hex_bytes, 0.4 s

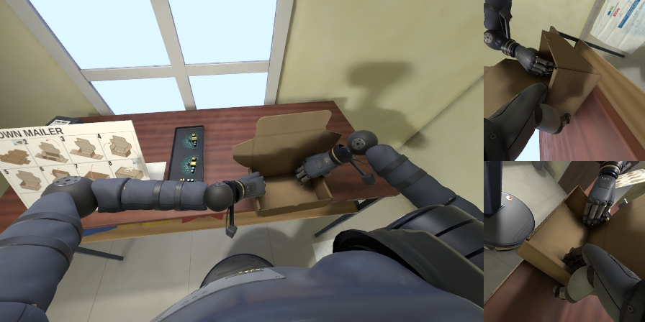R 266 566 322, 11 99 13, -98 13 -15, 48, tips 15 15 124, 21 77 125, 4 78 125, -12 79 122, -27 81 109. L 35 563 289, -6 83 56, -99 3 -15, 5, tips 14 -40 122, 21 -59 124, 4 -60 123, -12 -60 121, -27 -61 109. Base. Head -16 54. Camera 1408, 0 81 59, 100 0 0

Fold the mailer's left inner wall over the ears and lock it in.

8008008008008008006128008008008008008008008008008008008008008008007EE7FD8497524DA895FFF7EC8148088008008008008107FE8067F38077FD8127F5800800800800800
